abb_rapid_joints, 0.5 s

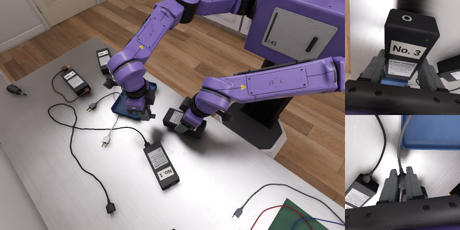R joints 106 20 69 45 78 110 41, 659 -213 66, -3 3 -100, -82 -58 0, 17. L joints 117 -2 54 65 -21 -59 -12, 585 -108 46, 12 -40 -91, 95 30 0, 60. Torso joints 634. Camera 826 115 594, -36 -41 -84, -69 72 -6
T_ROB_R: MoveAbsJ [105.5,20.2,69.3,44.9,77.6,110.4,41.0], vmax, fine, tool0;
T_ROB_R: g_MoveTo 16.7;
T_ROB_L: MoveAbsJ [116.8,-1.6,53.9,64.6,-20.7,-58.9,-11.7], vmax, fine, tool0;
T_ROB_L: g_MoveTo 59.5;
Set_torso [633.9];

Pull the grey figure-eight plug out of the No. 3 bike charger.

T_ROB_R: MoveAbsJ [100.4,20.8,70.4,46.0,77.9,104.0,42.5], vmax, fine, tool0;
T_ROB_R: g_MoveTo 0.0;
T_ROB_L: MoveAbsJ [115.6,-1.9,53.0,65.1,-21.7,-56.6,-12.5], vmax, fine, tool0;
T_ROB_L: g_MoveTo 49.5;
